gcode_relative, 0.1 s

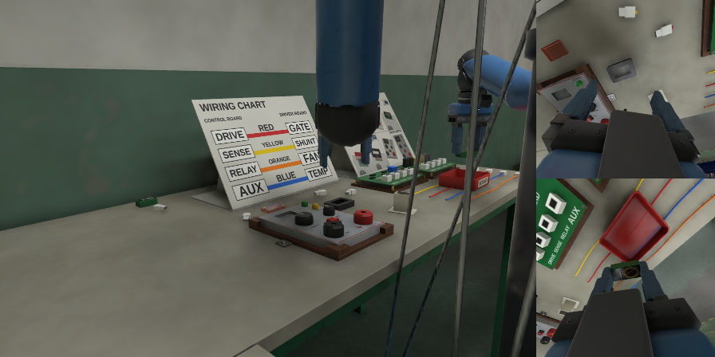R 540 -231 112, 1 0 -100, 2 -100 0, 48. L 423 133 115, 0 0 -100, 14 -99 0, 94. Base. Camera -456 352 276, 97 -4 -22, -5 -100 -3

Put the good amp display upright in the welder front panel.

T1 G91 G1 X0.0 Y0.1 Z-10.0 A0.0 B0.0 C0.0 S35.1
T2 G91 G1 X0.0 Y0.0 Z-10.0
